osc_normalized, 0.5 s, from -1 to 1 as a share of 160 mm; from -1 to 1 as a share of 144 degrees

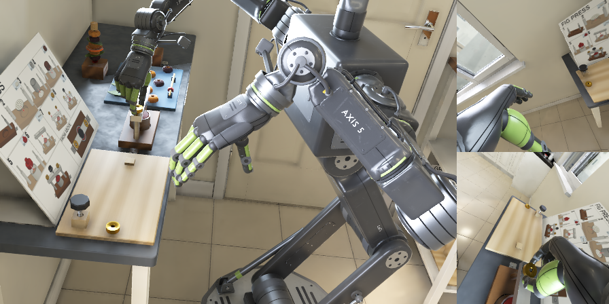R 454 -194 120, 0 0 -100, 51 86 0, 13, tips 17 27 124, 15 66 125, 7 45 62, -11 43 56, -22 42 51. L 406 358 325, 0 -1 -100, -100 0 0, 96, tips 15 12 123, 21 -106 124, 4 -106 125, -13 -107 122, -28 -104 102. Base. Camera 613 987 806, -28 -78 -56, -96 26 13

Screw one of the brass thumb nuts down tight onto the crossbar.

[0.008, -0.006, 0.003, 0.000, 0.005, 0.276, 0.58, 0.007, -0.067, 0.008, -0.006, 0.067, 0.009, 0.000, 0.000, 0.000, 0.000, 0.000, 0.000, 0.000, 0.000, 0.000, 0.004, -0.004, 0.000, 0.000, 0.000, 0.000, -1.00, 0.000, 0.000, 0.000, 0.000, 0.000, 0.000, 0.000, 0.000, 0.000, 0.000, 0.000, 0.000, 0.000, 0.000, 0.000, 0.000, 0.000, 0.000]
